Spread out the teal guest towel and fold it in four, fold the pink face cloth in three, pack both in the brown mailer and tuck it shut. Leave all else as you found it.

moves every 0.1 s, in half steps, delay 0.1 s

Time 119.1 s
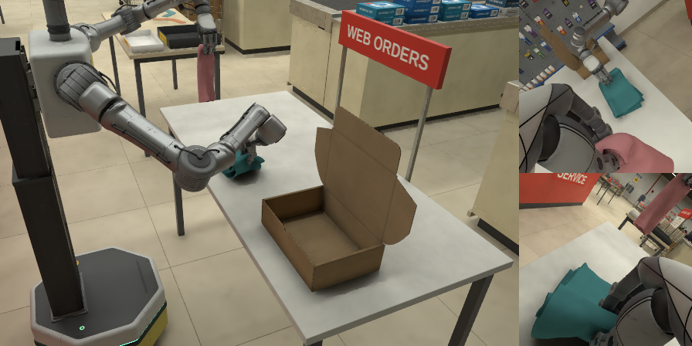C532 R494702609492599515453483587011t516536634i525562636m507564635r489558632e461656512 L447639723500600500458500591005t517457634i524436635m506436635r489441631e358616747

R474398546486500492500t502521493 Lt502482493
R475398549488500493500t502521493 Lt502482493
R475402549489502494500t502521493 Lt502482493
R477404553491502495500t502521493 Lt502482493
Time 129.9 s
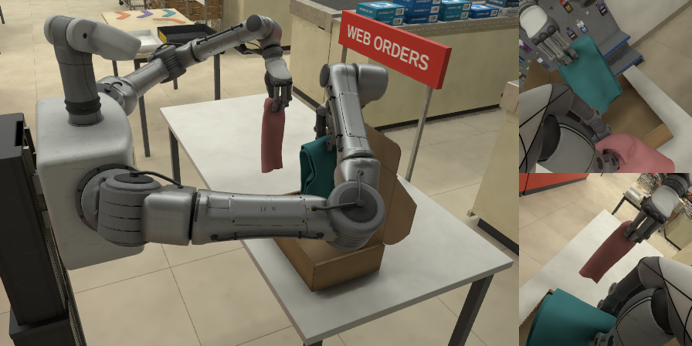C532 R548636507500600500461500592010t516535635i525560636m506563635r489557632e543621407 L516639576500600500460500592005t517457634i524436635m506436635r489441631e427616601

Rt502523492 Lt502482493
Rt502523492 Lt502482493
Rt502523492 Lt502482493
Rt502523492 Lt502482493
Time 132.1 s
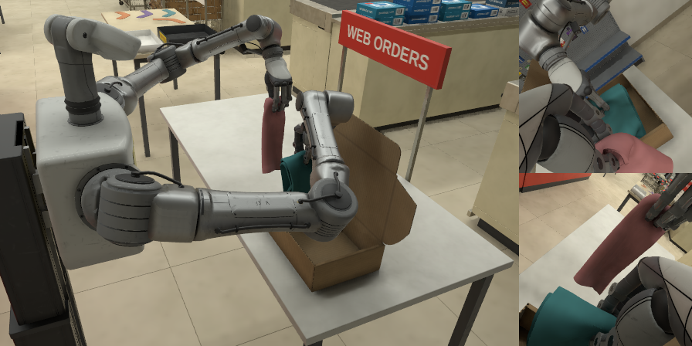C532 R539668534499600501459498591010t516535635i525560636m506563635r489557632e537637428 L516639576500600500460500592005t517457634i524436635m506436635r489441631e427616601

R528580438510500503500t502523492 Lt502482493
R531578431509500505500t502523492 Lt502482493
R532574429508500503500t502523492 Lt502482493
R534574430508500503500t502523493 Lt502482493
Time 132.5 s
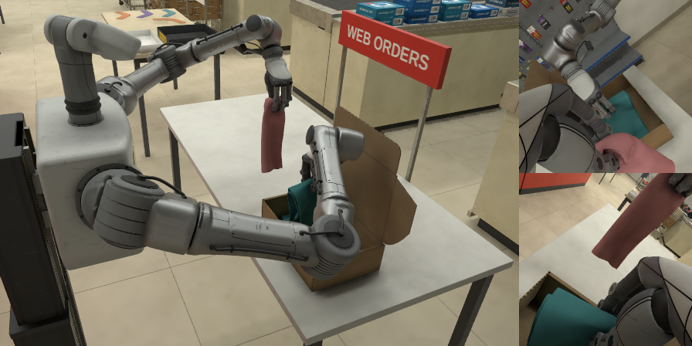C532 R545685522497600508459492591010t516535635i525561636m506563635r489557632e536649413 L516639576500600500460500592005t517457634i524436635m506436635r489441631e427616601

R534574430508500503500t502523492 Lt502482493
R534574430505500504500t502523492m500494497 Lt502482493
R532572433503500502500t502523492m500493497 Lt502482493
R531572438503500502500t502522492i497485494 Lt502482493
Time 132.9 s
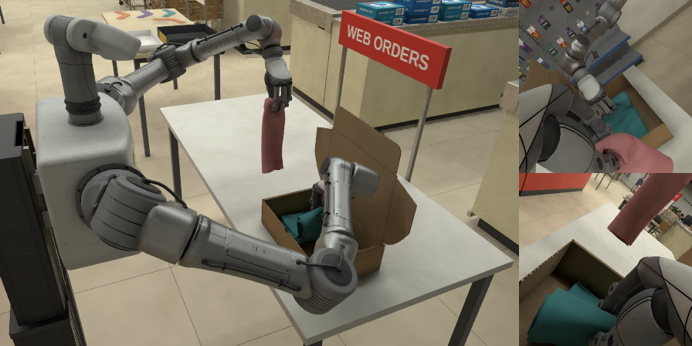C532 R552700508495599512459487590010t516536635i525561636m506563636r489557632e533658401 L516639576500600500460500592005t517457634i524436635m506436635r489441631e427616601

R529572439t502522492 Lt502482493
R527564445t502522492 Lt502482493
R524554453t502522492 Lt502482493
R517540465t502522492 Lt502482493
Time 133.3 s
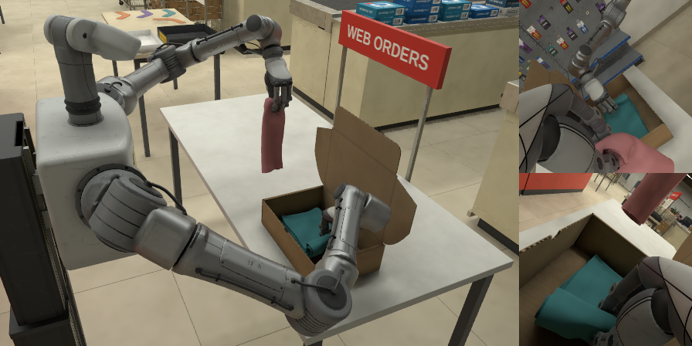C532 R558714498494599513459486590010t516536635i524561636m506563636r489557632e530664394 L516639576500600500460500592005t517457634i524436635m506436635r489441631e427616601

R508526476t502522492 Lt502482493
R504512485t501516494i499491496m500498498r500502500 Lt502482493
Rt499500498i500506499m500508499r500513500 Lt502482493
Rt498487500i500518500m500516500r500518500 Lt502482493
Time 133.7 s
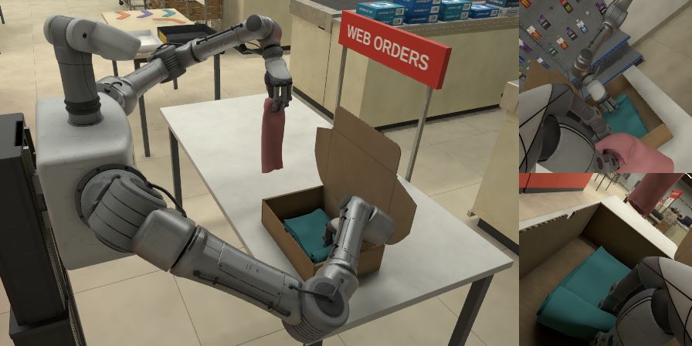C532 R559718495494599513459486590013t516536634i525564636m506566635r489562632e529665393 L516639576500600500460500592005t517457634i524436635m506436635r489441631e427616601

Rt497484500i500519499m500516500r500521499 Lt502482493
R498498499t497484500i500517499m500512500 Lt502482493
Rt499493500i500506499m500505500 Lt502482493
Rt500499500m500501500 Lt502482493
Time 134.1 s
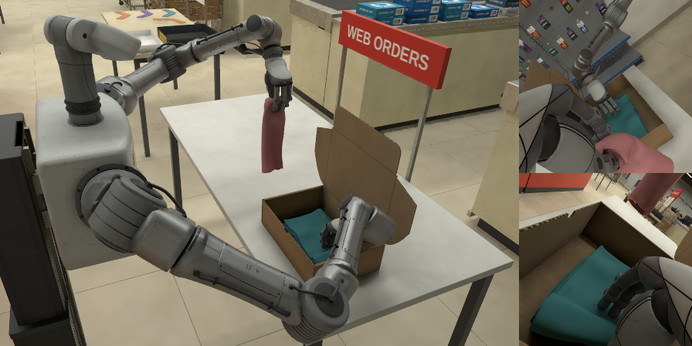C532 R560718494494599513459486590049t513518634i525584635m506583635r489582631e529665393 L516639576500600500460500592005t517457634i524436635m506436635r489441631e427616601

Ri500498500 Lt502482493
Lt502482493
Lt502482493
Lt502482493
Lt502482493
Lt502482493
R498488499 Lt502482493
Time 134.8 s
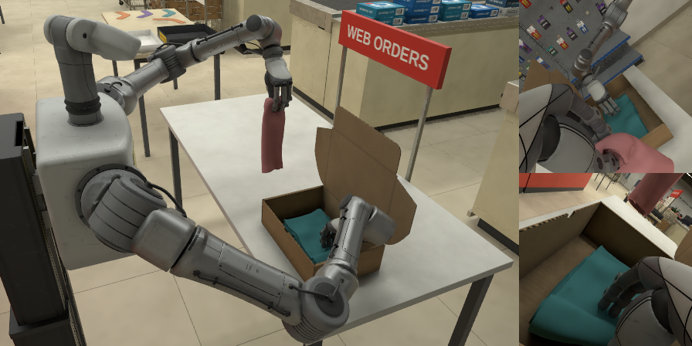C532 R560718495494599513459486590046t514520634i525582635m506582635r489582631e529665393 L516639576500600500460500592005t517457634i524436635m506436635r489441631e427616601

R498474499 Lt502482493
R500446497 Lt502482493
R500422497e518464493 Lt502482493
R501406493501502498500e521456489 L501498493t502482493
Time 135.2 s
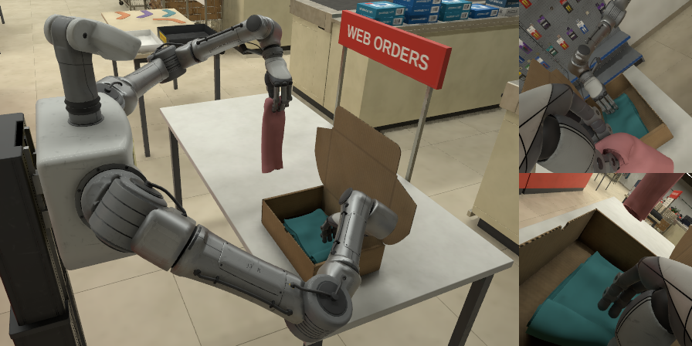C532 R560708495494599513459486590046t514520634i525582635m506582635r489582631e531661391 L516639576500600500460500592005t517457634i524436635m506436635r489441631e427616601

R503404487500504500500e519456485 L504498485t502482493
R508406476502510501500e515458474 L513498470t502482493
R515414464502514501500 L522496456t502482493
R525420446502522501500 L533496437t502482493
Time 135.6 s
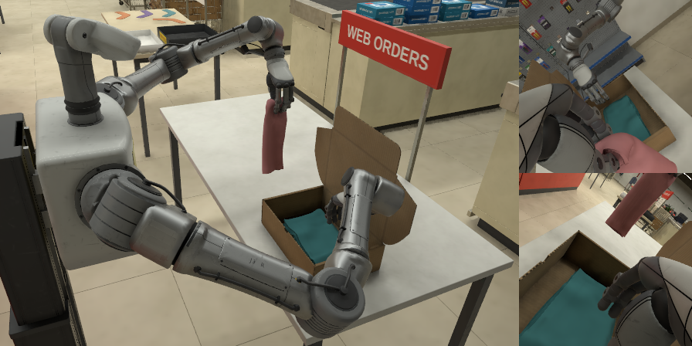C532 R562689490496599514465486593046t514520634i525582635m506582635r489582631e534652384 L519639571500600500460500592005t517457634i524436635m506436635r489441631e430616600

R530426432502526501500 L543496422t502482493
R536430421503530502500 L547498410500498500500t502482493
R537434420503532502500 L550498407t502482493
R536438421503532500500 L551498405t502482493
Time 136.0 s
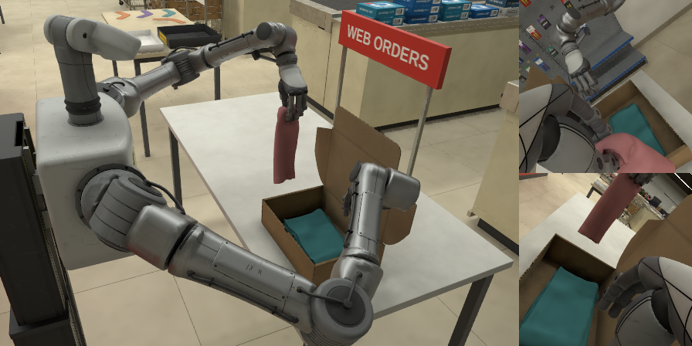C532 R569675476498599516485484598046t514520634i525582635m506582635r489582631e533645369 L529639554499600500459499591005t517457634i524436635m506436635r489441631e442618596

R533438425503530500500 L550498402500500497500t502482493e571502461
R531442428503528500500 L550498402t502482493e566496460
R530446432503526500500 L550498402t502482493e568500454
R529450436503524500500 L550502400t502482493e570504448
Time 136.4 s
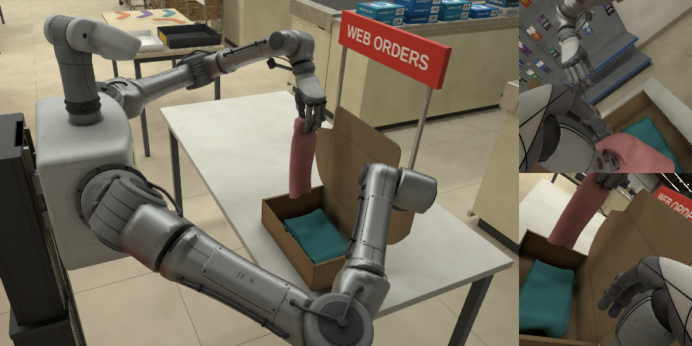C532 R576663461502598518505482598046t514520634i525582635m506582635r489582631e529639356 L540639534499600500459499591005t517457634i524436635m506436635r489441631e456617588

R531452441504524501500 L551500398498498499500t502482493
R527460445504520501500 L553500396t502482493
R525462448504518498500 L551500395t502482493
R524464450504518498500 L549502394t502482493
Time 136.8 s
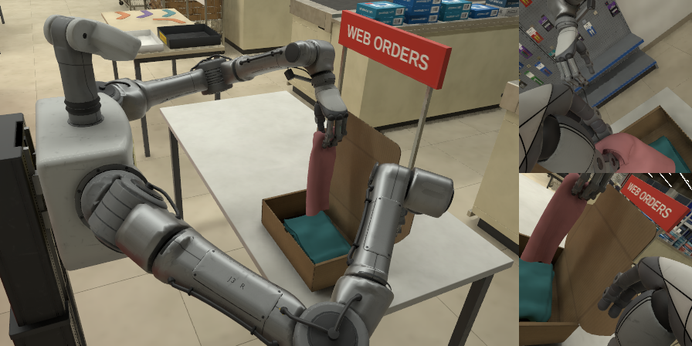C532 R583654449505598521520478596046t514520634i525582635m506582635r489582631e525633348 L551640513499600500459499591005t517457634i524436635m506436635r489441631e471617575

R521468453506516499500 L549500394t502482493
R522468456506516499500 L549500398t502482493
R520468458504514498500 L546500404t502482493e554486421
R515474468501512498500 L535500426t502482493
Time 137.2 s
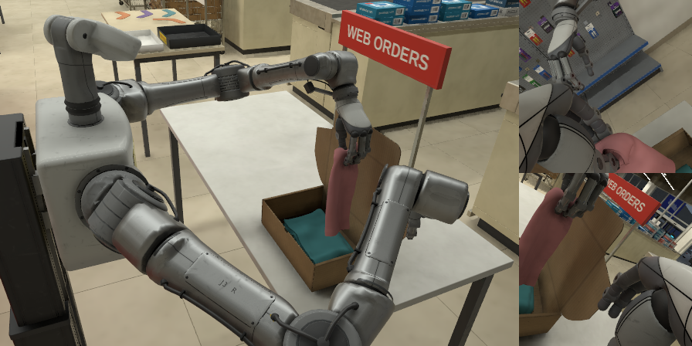C532 R588648440508597524531475592046t514520634i525582635m506582635r489582631e521630342 L562640491499600500459499591005t517457634i524436635m506436635r489441631e483615559

R509482479501508498500 L522500452t502482493
L510498477t502482493
L502498494500500497500t502482493
R496498502500500500500 Lt502482493
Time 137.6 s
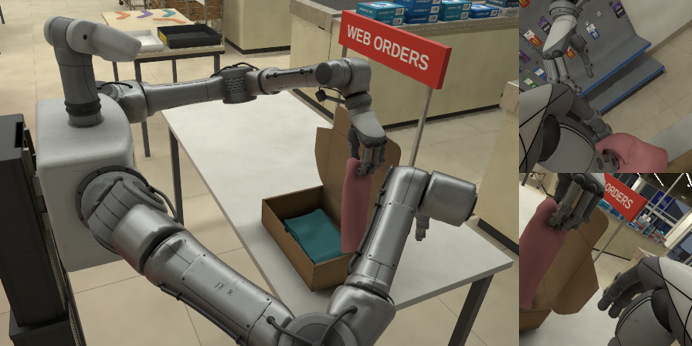C532 R590646437509597524534474590046t514520634i525582635m506582635r489582631e520629341 L566641484500600500458500591005t517457634i524436635m506436635r489441631e486614553

Lt502482493
Lt502482493
Lt502482493
R498496503 Lt502482493
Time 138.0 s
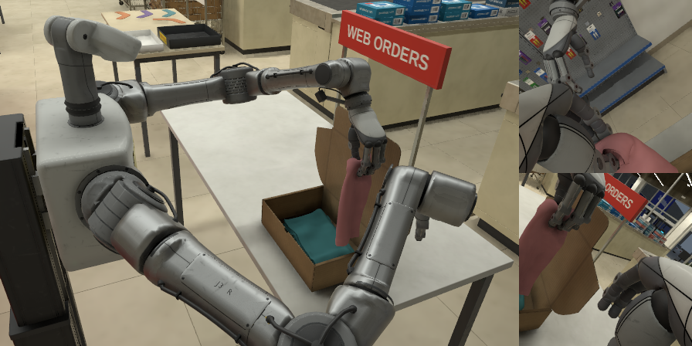C532 R590646437509597525534474590046t514520634i525582635m506582635r489582631e520629340 L566641484500600500459500591005t517457634i524436635m506436635r489441631e486614553

R496496505 L495496504t502482493
Lt502482493
Lt502482493
Lt502482493
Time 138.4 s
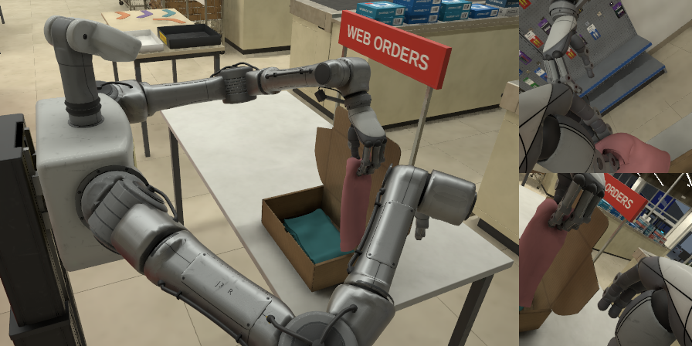C532 R590646437509597524534474590046t514520634i525582635m506582635r489582631e521629341 L566640485500600500459500591005t517457634i524436635m506436635r489441631e486614553

Lt502482493
Lt502482493
L496498502t502482493
L496508502t502482493
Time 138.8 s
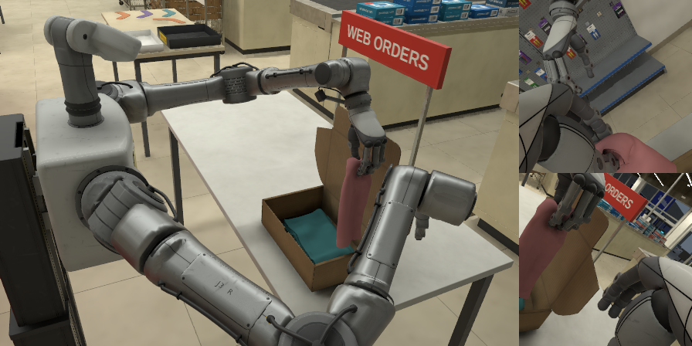C532 R590646437509597525534474590046t514520634i525582635m506582635r489582631e521629341 L566640485500600500459500591005t517457634i524436635m506436635r489441631e486614553

L497520500t502482493
L498546496t502482493
L499570494t502482493
L497588500t502482493
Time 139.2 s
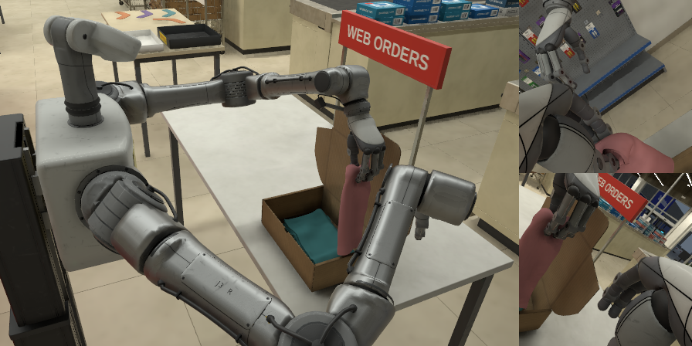C532 R590646437509597525534474590046t514520634i525582635m506582635r489582631e521629341 L566650484500600500458500591005t517457634i524436635m506436635r489441631e486620553

L493590509498500499500t502482493
L484586528494500498500t502482493
L475582549491500495500t502482493e466558544
L469576562491500495500t502482493e454558553
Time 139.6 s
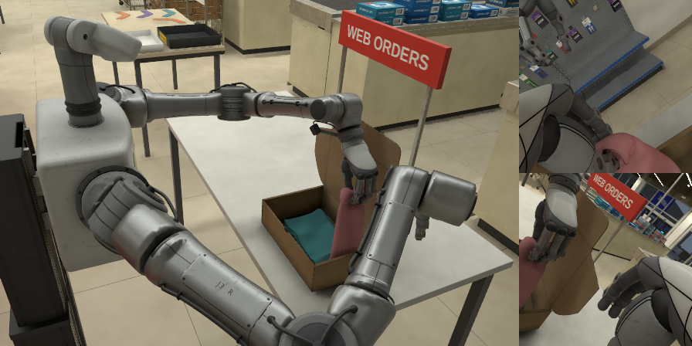C532 R590646437509597525534474590046t514520634i525582635m506582635r489582631e521629341 L564668489501600497459503591005t517457634i524436635m506436635r489441631e481632559

L467572565491500495500t502482493e452558549
L467572565492500497500t502482493
L468570567492500497500t502483493
L467570568494500498500t502483493
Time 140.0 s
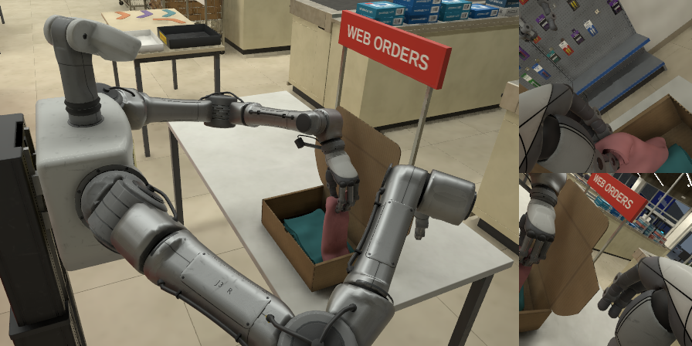C532 R590646437509597525534474590046t514520634i525582635m506582635r489582631e520629341 L558683502504600491459510591005t517457634i524435635m506436635r489441631e470644569

L467568568494500498500t502483493
L466566567496500499500t502483493
L467564565496500499500t502483493
L470562565t502483493
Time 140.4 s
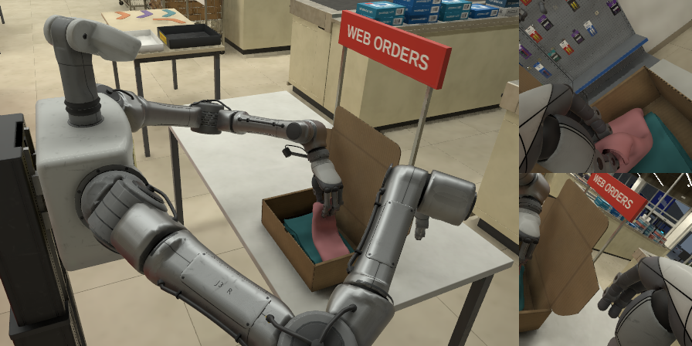C532 R590646437509597525534474590046t514520634i525582635m506582635r489582631e520629341 L551697516506599488459514590005t517457633i524435635m506436635r489441631e459652576

L471560564t502483493
L473552558t502483493
L475546549t502483493
L480536535t502483493
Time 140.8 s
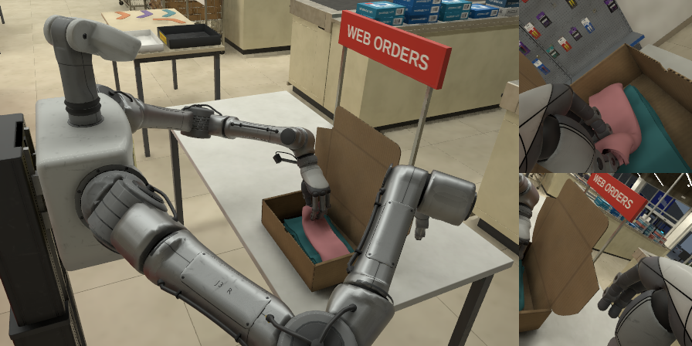C532 R590646437509597525534474590046t514520634i525582635m506582635r489582631e520629341 L546709527506599487459514590005t517457633i524435635m506436635r489441631e451657580

L487524523t502483493e490504503
L493512509t501488495i499507497m500503498r499497501
L496502505t498504499i500496499m501493499r500489501
Lt497519501i500486500m501485500r500485500
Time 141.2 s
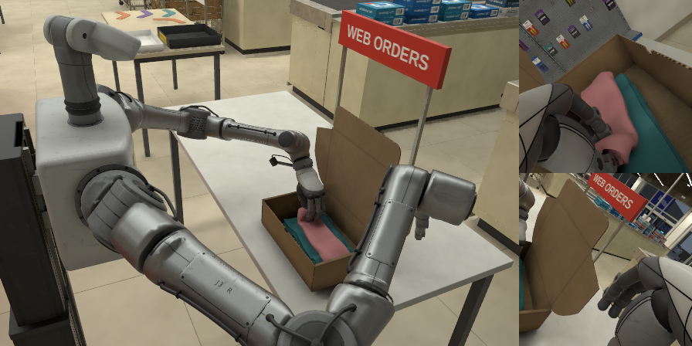C532 R590646437509597524534474590046t514520634i525582635m506582635r489582631e520629341 L545713530505599487459514590007t517458633i524434635m506434635r489437632e450658580

Lt496523501i500484501m500484501r500482499
L497498500t497520501i500487501m500488501r500486499
Lt499508500i500495500m500495500r500492500
hold
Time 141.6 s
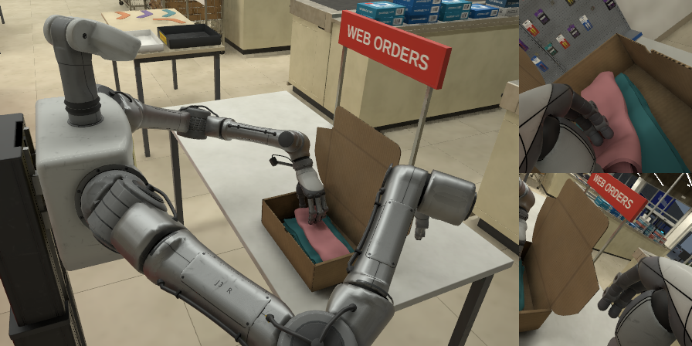C532 R590646437509597524534474590046t514520634i525582635m506582635r489582631e520629341 L545712530505599487459514590047t513481634i524418636m507418636r489418631e450658580

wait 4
L497484500
L497466500
L497436500
R496496502 L496414502500498500500
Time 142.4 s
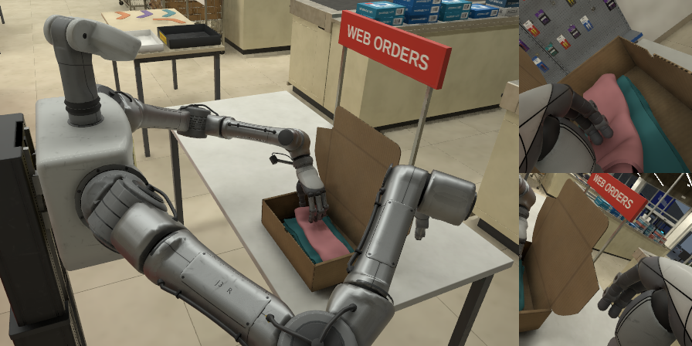C532 R590646437509597524534474590046t514520634i525582635m506582635r489582631e520629341 L545708530505599487459514590046t513481634i524419635m507418635r489418631e450655582

R494492505501504498500 L493402509499492502500
R490486513504508498500t500501500m500499500r500499500 L488404519496484502500t500498500i500501500m500502500r500502500
R486478522505514496500t500502500m500500501r500498500 L479414534495470504500t500496500m500501500r500504500e468456538
R482470529508520493500t500508499i500497500m500498500 L472422549492458507500t501490498i500505499m500503499r500502500
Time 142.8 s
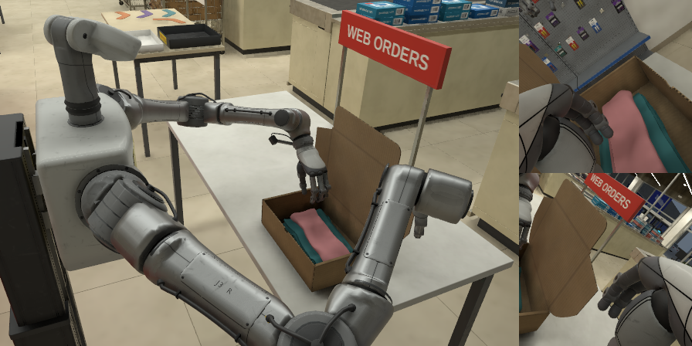C532 R589644439511596526537472589045t514520634i525582635m506582635r489582631e520629340 L543689533506599487451515586044t514480634i524419635m507419635r489419631e445646588

R478460538511526493500t500501500i500498500 L464430563490446510500t500498500i501500500m500501500
R473456545513528493500t500504499i500498500 L460440571487440510500t500502500i501500500m500501500r500499500
R473454555512530491500t500497500 L461450573484436511500i500499501
R475456562512530491500 L467456575481436511500
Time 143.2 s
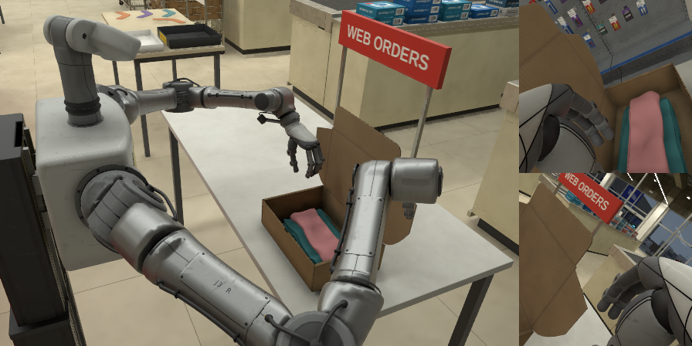C532 R585636447520593530551464578039t514524633i525580635m506580635r489581631e521630341 L536675546505598482421516560040t514477634i525420635m507420635r489420631e429639598

R478456574511530493500 L473466578476438512500
R479458582508530493500 L481474579471442511500
R480460594506532492500 L486486580469444511500
R481460602505532494500 L490494581464444510500
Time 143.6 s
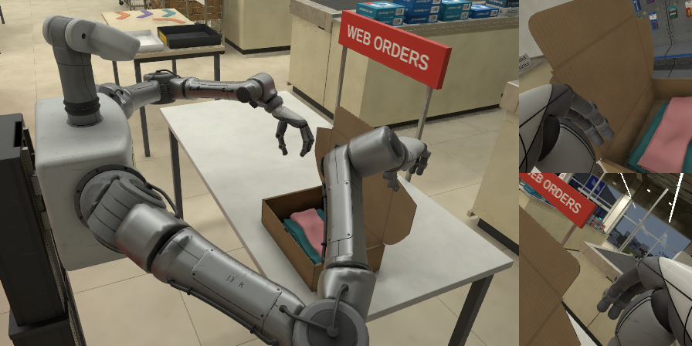C532 R582627462531590530565457562042t514522634i525579635m506580635r489581631e531635358 L532669561509594467403515518041t514478634i525421636m507420635r489420631e416636602

R479460608505532494500 L493498581461446511500
R481462609502532494500 L496500580461446508500
R485468607502528494500e537478645 L503498571459446504500
R487474604502524494500e524476632 L512494560461448498500
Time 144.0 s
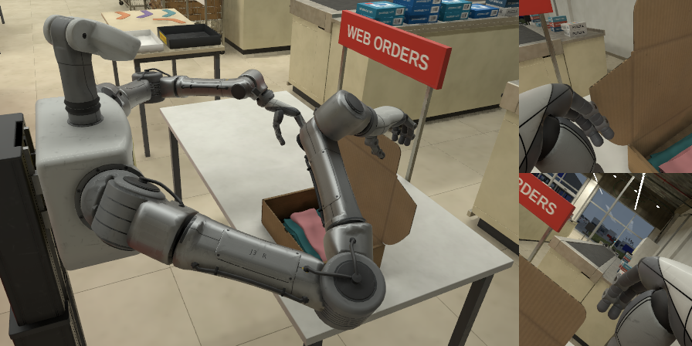C532 R579620484541588525576452545042t514522634i525579635m506580635r489581631e540633387 L531668577520583448403507476041t514478634i525421636m507420635r489420631e407638603

R492484595502516494500 L524486541462448491500
R498494587502510494500 L536480525462448483500
R503502578 L544476509463450479500
R505506572501502496500 L548476500467454477500
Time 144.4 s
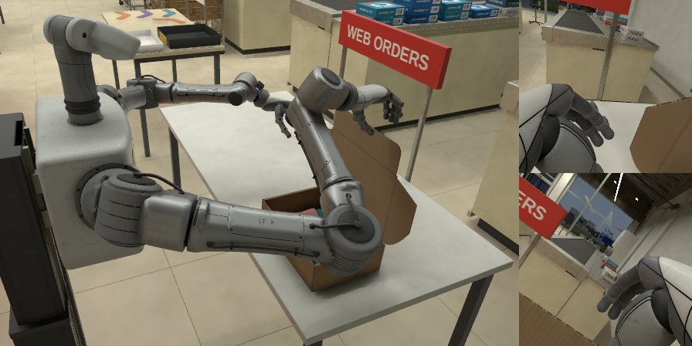C532 R578617504547586522578449536042t514522634i525579635m506580635r489581631e542630408 L538664586546564439419502441041t514478634i525421636m507420635r489420631e406648600

R505508552 L538480497476464479500
R503504532502500497500 L526486495484476485500
R500502513
L503494492498496496500
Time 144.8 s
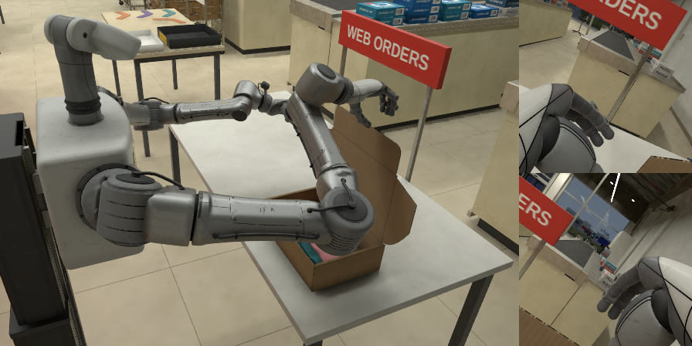C532 R579618515548585522577447535042t514522634i525579635m506580635r489581631e541630416 L546660587566547442435499424041t514478634i525421636m507420635r489420631e410662594

R498498496
hold
L500498497
hold
R499500494 L501498496
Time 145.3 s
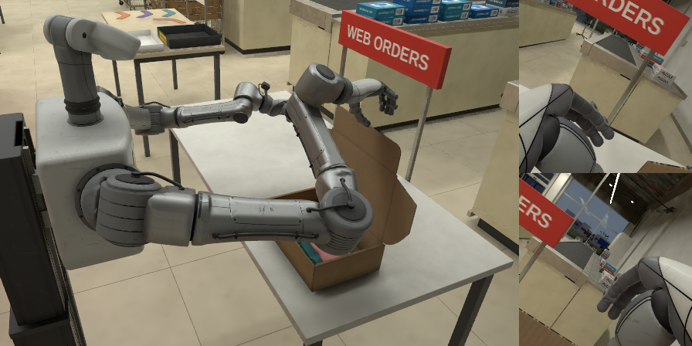C532 R579618515548585522577447535042t514522634i525579635m506580635r489581631e541630416 L546660586567547443435500424041t514478634i525421636m507420635r489420631e410663593

R501500493 L503498492
hold
hold
L498496496
